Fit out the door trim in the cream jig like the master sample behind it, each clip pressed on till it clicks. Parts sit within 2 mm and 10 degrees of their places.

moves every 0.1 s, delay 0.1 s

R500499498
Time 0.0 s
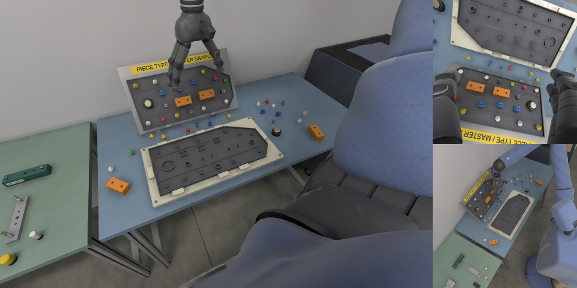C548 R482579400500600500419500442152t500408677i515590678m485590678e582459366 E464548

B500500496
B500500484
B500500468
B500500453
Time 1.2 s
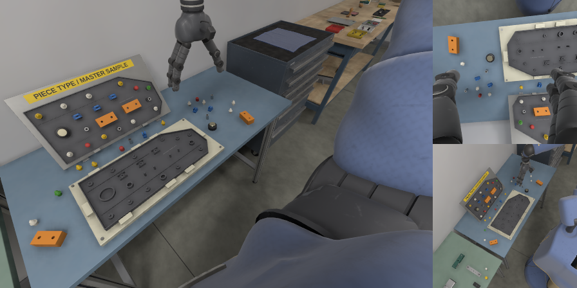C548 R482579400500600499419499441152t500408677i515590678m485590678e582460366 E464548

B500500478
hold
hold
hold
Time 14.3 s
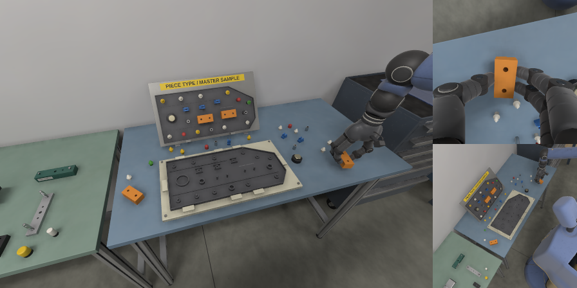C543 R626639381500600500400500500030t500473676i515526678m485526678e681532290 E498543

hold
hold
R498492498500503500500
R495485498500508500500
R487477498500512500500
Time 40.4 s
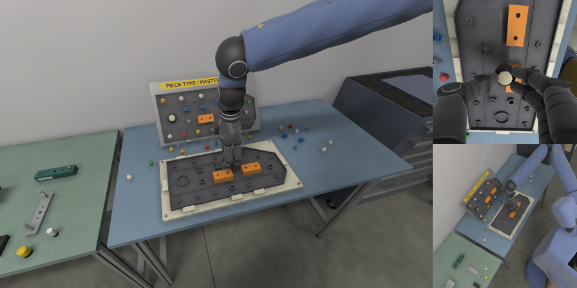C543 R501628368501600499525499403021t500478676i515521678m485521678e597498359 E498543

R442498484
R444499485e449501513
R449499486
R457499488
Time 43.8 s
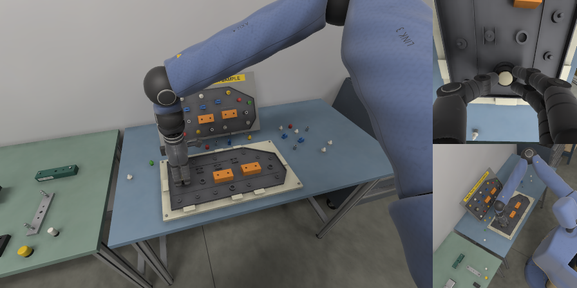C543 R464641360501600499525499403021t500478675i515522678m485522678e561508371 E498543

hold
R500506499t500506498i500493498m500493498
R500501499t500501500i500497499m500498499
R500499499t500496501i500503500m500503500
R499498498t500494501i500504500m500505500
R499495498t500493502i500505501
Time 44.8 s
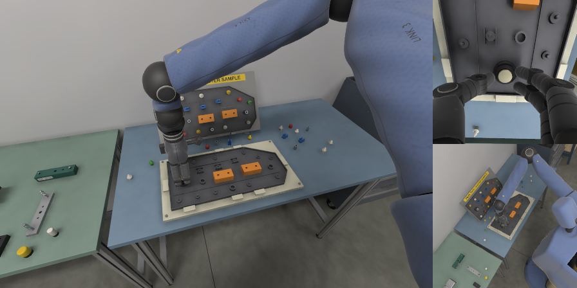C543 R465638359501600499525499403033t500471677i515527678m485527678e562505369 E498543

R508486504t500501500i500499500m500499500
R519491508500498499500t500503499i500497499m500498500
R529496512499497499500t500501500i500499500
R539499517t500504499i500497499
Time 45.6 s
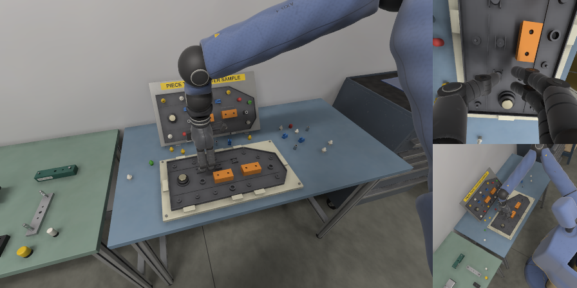C543 R490633370501600497530497405019t500479676i515520677m485521677e590500362 E498543

R549499522500498499500
R550499523500497499500e542501485
R550499523500497499500e539501484
R550499523500498499500e536502484
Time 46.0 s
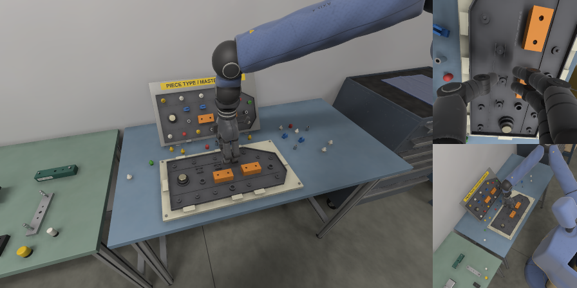C543 R508633379502600497533496406023t500477676i515522678m485522678e603501357 E498543

R549499522499498499500e536502484
R550499522499498499500e533503484
R550499522500498499500e530504485
R550499523500497499500e528504485
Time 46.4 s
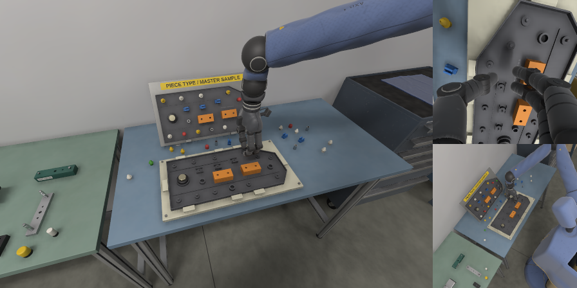C543 R529633388502600495536495407023t500477676i515522678m485522678e618501350 E498543

R548498523e526503485
R549499522500498499500e523504486
R550498522500498499500e521504487
R550498522500497499500e519504488
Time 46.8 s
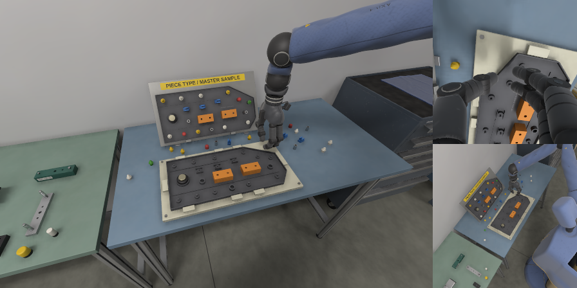C543 R553633400503600494540494409023t500477676i515522678m485522678e632503342 E498543

R548498522500497499500e515504490
R549499522500498499500e514505491
R549499522500498499500e512506493
R548499522500498499500e510505494
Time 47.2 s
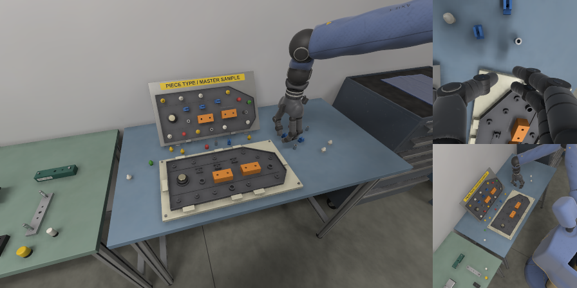C543 R574633409503600493543492410023t500477676i515522678m485522678e638504337 E498543

R545499520500497499500e506504497
R539501518500497499500
R534505515500498499500
R523513510500498499500e504518505
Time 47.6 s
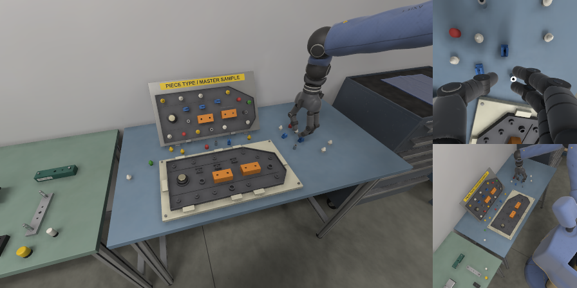C543 R592634418504600492547491412023t500477676i515522678m485522678e641506336 E498543

R514518505500498499500e505525507
R506516502500498499500e503521507
R501509500e499512506
R498503499e498506504
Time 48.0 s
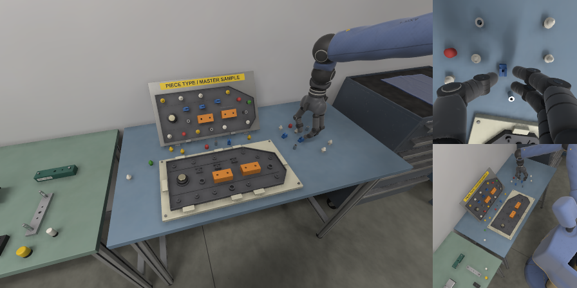C543 R598641420504600491549490413023t500477676i515522678m485522678e642512337 E498543

Re499505503
hold
hold
R499503499500499500500
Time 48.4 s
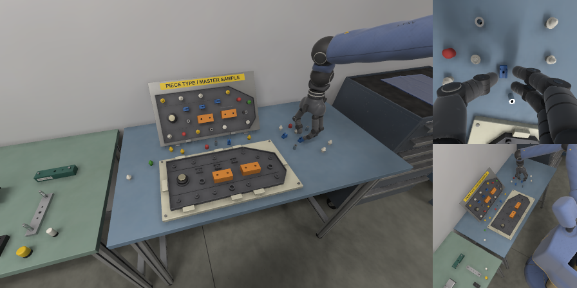C543 R598641420505600492549490413023t500477676i515522678m485522678e642513337 E498543

R498507499500498500500
R498511499
R498512499t500504500i500495500m500495500
R499510499t500505500
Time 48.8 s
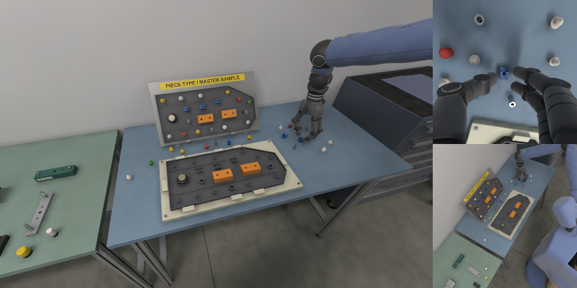C543 R597645420505600491551490414022t500477676i515522678m485522678e642515338 E498543

R499506499t500505500i500494500m500494500
Rt500505500i500494500m500494500
Rt500505500i500495500m500494500
Rt500501499i500499499m500499499
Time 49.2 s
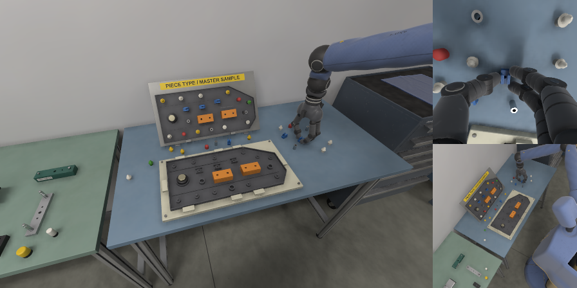C543 R597648420505600491551490414012t500482677i515516678m485516679e642516339 E498543

Rt500507497i500494497m500494497
Rt500514493i500489495m500489495
R500498499t500519491i500486494m500485494
R500495499t500518492m500486494
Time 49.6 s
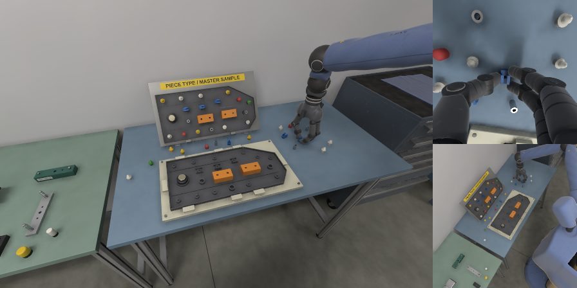C543 R597648420505600492551490414008t500484676i515514678m485514678e642516339 E498543

R499492499m500486494
R498486499i500487495
R499482498
R499482499
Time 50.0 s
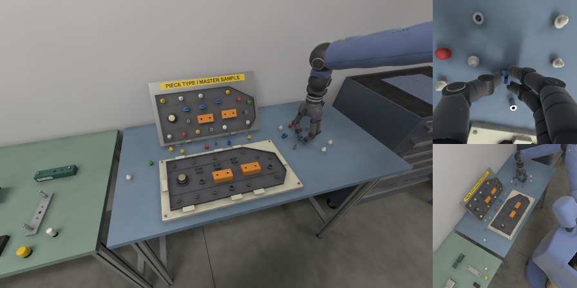C543 R597644420505600492551491414007t500484675i515514677m485514678e642514338 E498543

R499486499
R499491499
hold
hold
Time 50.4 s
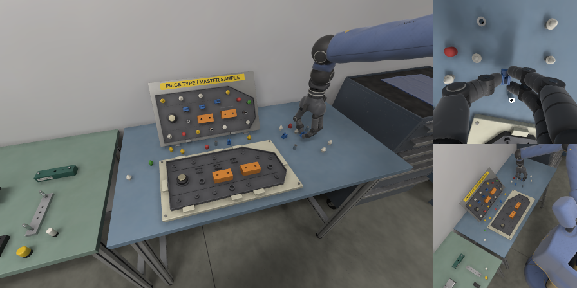C543 R597640420505600492551491414007t500484675i515514677m485514678e643512337 E498543

hold
R498493498
R495486497500501500500
R487482494500502500500e495492501
R478483491500502500500
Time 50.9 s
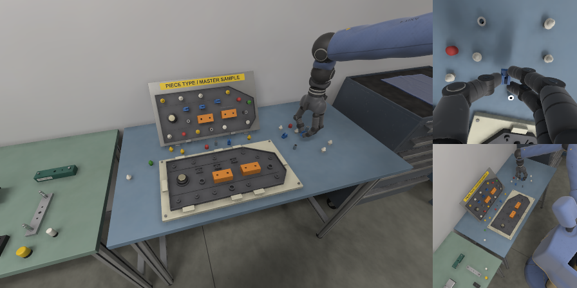C543 R596637419504600492550491414007t500484675i515514677m485514678e642510336 E498543

R468489487500502499500
R459495483499503499500
R453499480499503500500
R450499479e486499511
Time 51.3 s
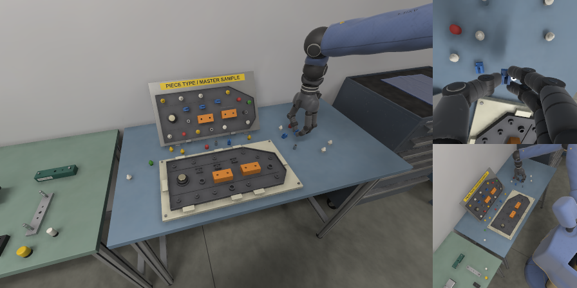C543 R582633414505599491546490412007t500484675i515514677m485514678e639508339 E498543

R448498477499502501500e484498512
R448497478499503500500e483499513
R448498478500503500500e482501514
R447499478500502501500e480501515
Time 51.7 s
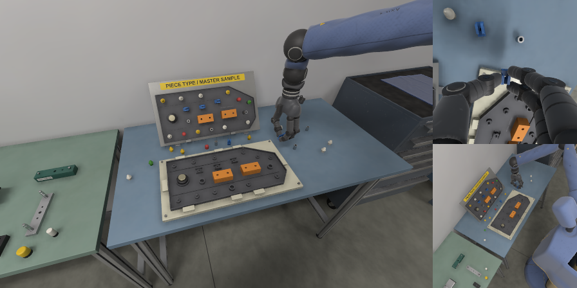C543 R564633406505599491544490411007t500484675i515514677m485514678e633507342 E498543

R448499478499502501500
R449499478499503501500
R448499478
R449498478499502500500e473500516
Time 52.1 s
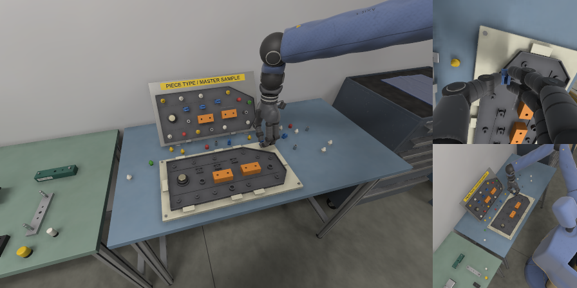C543 R540634396504599491540490409007t500484675i515514677m485514678e621507351 E498543

R448498478499502500500e469500517
R448498478500503500500e470501516
R448499477e468502516
R448499478500502501500e467504516
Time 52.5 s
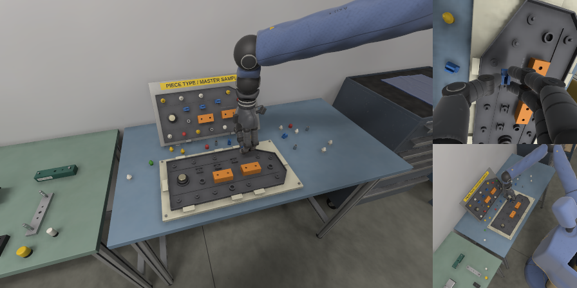C543 R521633389504599490538489408007t500484675i515514677m485514678e611506356 E498543

R448499479499503501500e465505516
R448499478e464505515
R452499479499502500500e464504513
R453498480500503500500e465504512
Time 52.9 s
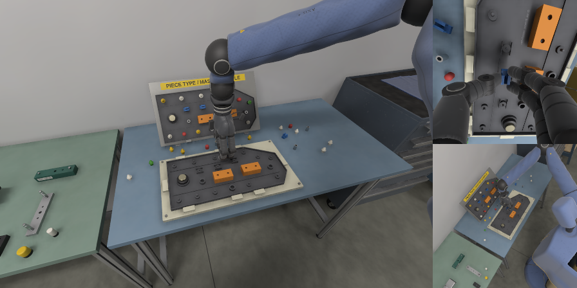C543 R497633379504599490534489407007t500484675i515514677m485514678e591507364 E498543

R461498483e471503509
R467499485500502501500
R477503489499503501500
R484506493
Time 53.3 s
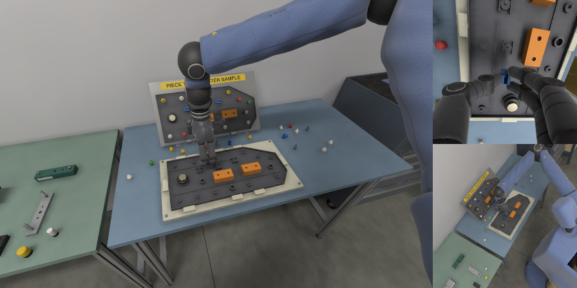C543 R484633373504599490531489406007t500484675i515514677m485514678e582507367 E498543

R491509496500502500500
R496509498
R499507499
R500503499
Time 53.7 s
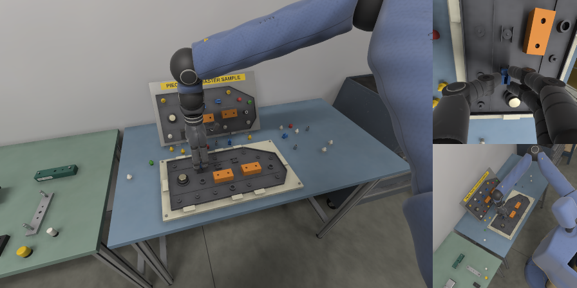C543 R479637371503599489529489405007t500484675i515514677m485514678e578510369 E498543

R499501499
R499500499
hold
hold
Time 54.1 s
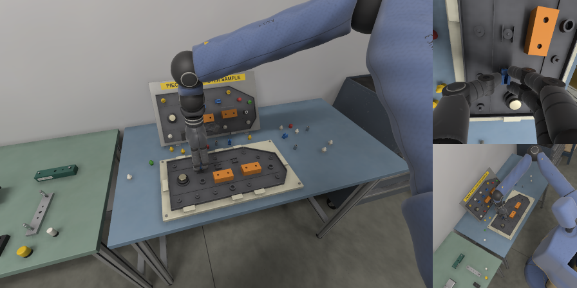C543 R479638371503599489529489405007t500484675i515514677m485514678e578511369 E498543

R499501499500499500500
R499503499500498500500
R499504499
R499503499500499500500
R499503499
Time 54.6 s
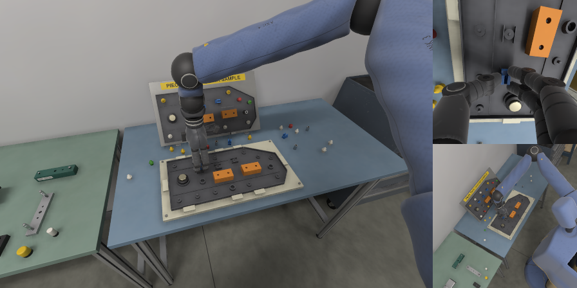C543 R479640371503599489530489405007t500484675i515514677m485514678e578512369 E498543

R500502499
R500502499
R499501499
hold
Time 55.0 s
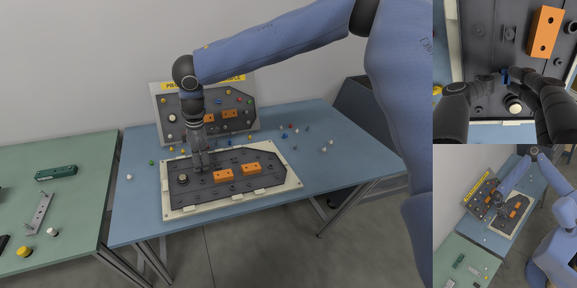C543 R480641371503599489531489406007t500485675i515514677m485514678e578513370 E498543

hold
R499501499
R499504499
R499506499
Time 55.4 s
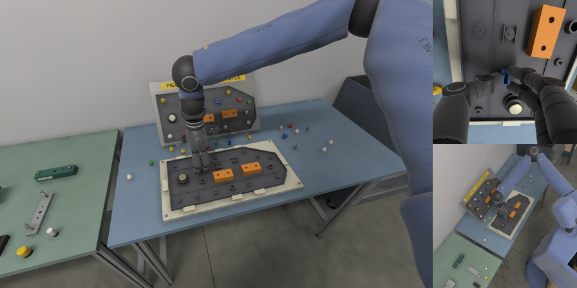C543 R479641371503599489531489406007t500485675i515514677m485514678e578514370 E498543

R499507499t500516493m500485494
R499509499
R500509499
R500509499
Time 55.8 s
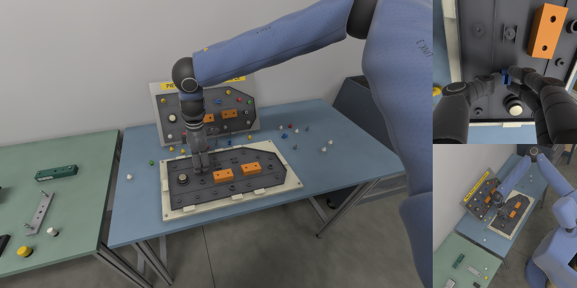C543 R479642371503599489531489405006t500485675i515514677m485514678e577514371 E498543

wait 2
R500505499t500508497i500493498m500493498
R500501499t500499500i500499500m500499500
R500500499t500498500i500501500m500501500
R500499498t500498500i500502500m500502500
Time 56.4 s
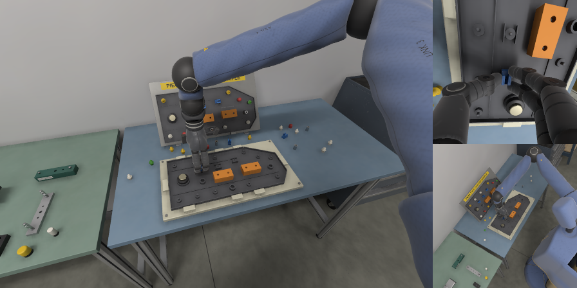C543 R479642372503599489531488406008t500485675i515515677m485516678e577514370 E498543

R500496498
R499492499e500493498
R499486499
R499483499t500497500i500503500m500502499
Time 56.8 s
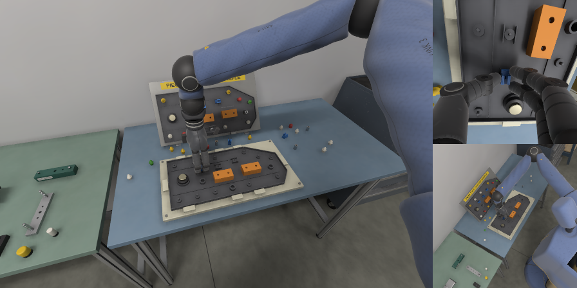C543 R480641371503599489531489406013t500482675i515517677m485518678e578513369 E498543

R502482500m500503499
R506483503500499500500t500496501i500503501m500504500
R516488508500497500500t500497501i500502501
R526495514500496500500i500502501
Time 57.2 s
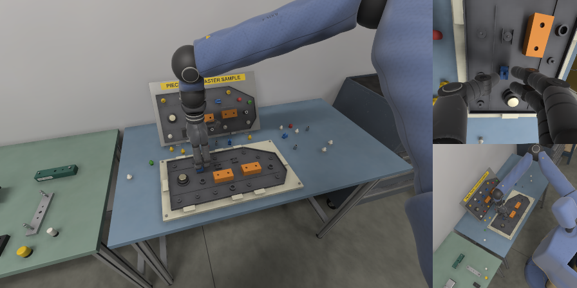C543 R482633372503599490532489406019t500479676i515520678m485521678e582507367 E498543

R536499520500496500500
R544499524500497500500t500499500i500501500e534498490
R549499526500497500500e536497488
R549498527501496500500e535498487
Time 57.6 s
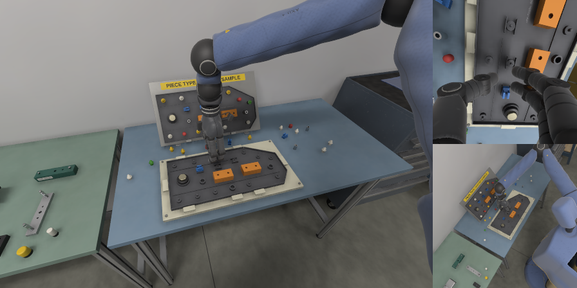C543 R498633381503599489537489408022t500477676i515521678m485522678e596506362 E498543

R549499527501496499500e533500488
R549499527501497499500e530500488
R549499528501497499500e529500488
R550499527501497499500e528501487
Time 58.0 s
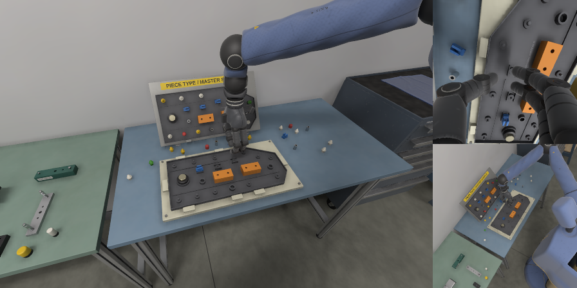C543 R519633393504599490541489410022t500477676i515522678m485522678e609506357 E498543

R549498527501496500500e524501488
R548498527501496500500
R550499528501497499500
R550499527501497499500
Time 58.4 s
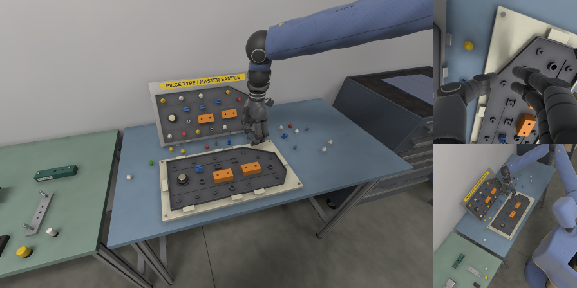C543 R537633403504599490546490412022t500477676i515522678m485522678e617506352 E498543

R549499527501496499500e516502491
R548498527501496499500e513501492
R548498527501497499500e511502494
R547499525501497499500e509503496
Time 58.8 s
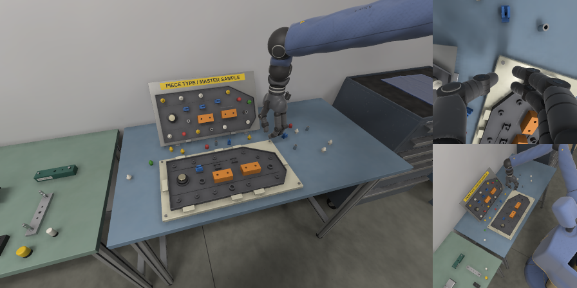C543 R558633415504599491550490414022t500477676i515522678m485522678e624506348 E498543

R542501522501496499500
R534505519501496499500
R523512513501497499500
R514517508501497499500
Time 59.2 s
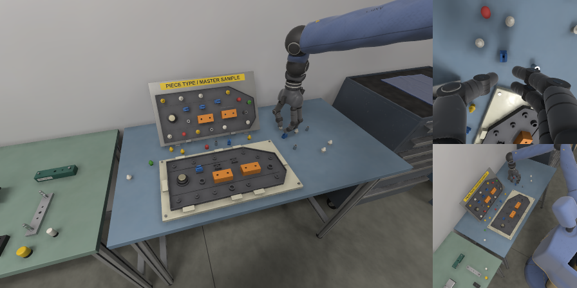C543 R577635426505599491555490417022t500477676i515522678m485522678e628508347 E498543

R506516503501497500500
R501510500501498500500
R500504499
R499500499
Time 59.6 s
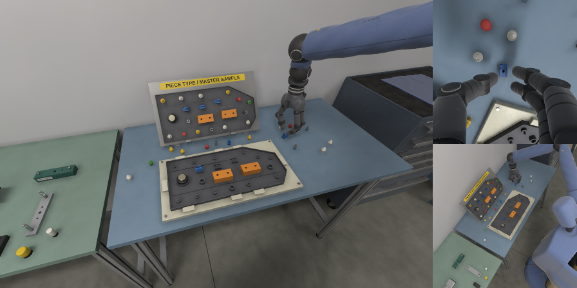C543 R580641427505600492558490419022t500477676i515522678m485522678e629511347 E498543

hold
hold
R498503499500499500500
R498508499500498500500
R498512499
